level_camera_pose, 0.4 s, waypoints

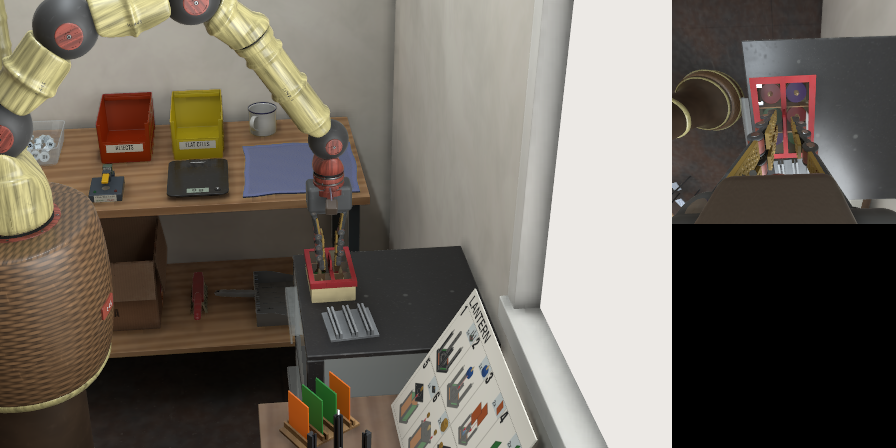R -16 1184 1961, 0 100 1, 99 0 12, 22. Camera 1255, 0 49 87, 100 0 0
R496796740500600501599500512022

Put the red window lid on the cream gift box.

R494783739500600501599500511022
